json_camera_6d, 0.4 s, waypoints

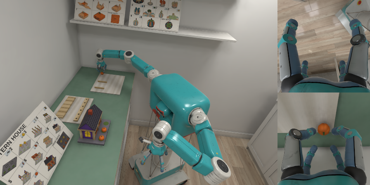R -380 -234 1780, -7 62 78, -61 -65 45, 50, tips 0 -31 123, 32 0 123, 0 32 123, -32 0 123. L 84 346 909, -10 81 58, -44 -55 71, 126, tips 0 73 123, 73 0 123, 0 -73 123, -73 0 123. Base. Camera 934, 10 -81 -58
{"right": {"position": [-0.380, -0.234, 1.780], "rotation": [-0.786, 0.450, -0.424, -0.615, -0.647, 0.452], "gripper": 0.050, "thumb": [0.000, -0.031, 0.123], "index": [0.032, 0.000, 0.123], "middle": [0.000, 0.032, 0.123], "ring": [-0.032, 0.000, 0.123]}, "left": {"position": [0.084, 0.346, 0.909], "rotation": [-0.895, 0.183, -0.407, -0.436, -0.554, 0.709], "gripper": 0.126, "thumb": [0.000, 0.073, 0.123], "index": [0.073, 0.000, 0.123], "middle": [0.000, -0.073, 0.123], "ring": [-0.073, 0.000, 0.123]}, "base": [0.000, 0.000, 0.000]}

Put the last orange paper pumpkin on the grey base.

{"right": {"position": [-0.380, -0.230, 1.783], "rotation": [-0.785, 0.452, -0.424, -0.615, -0.648, 0.449], "gripper": 0.050, "thumb": [0.000, -0.031, 0.123], "index": [0.031, 0.000, 0.123], "middle": [0.000, 0.032, 0.123], "ring": [-0.032, 0.000, 0.123]}, "left": {"position": [0.084, 0.346, 0.909], "rotation": [-0.895, 0.182, -0.407, -0.436, -0.554, 0.709], "gripper": 0.126, "thumb": [0.000, 0.073, 0.123], "index": [0.073, 0.000, 0.123], "middle": [0.000, -0.073, 0.123], "ring": [-0.073, 0.000, 0.123]}, "base": [0.000, 0.000, 0.000]}
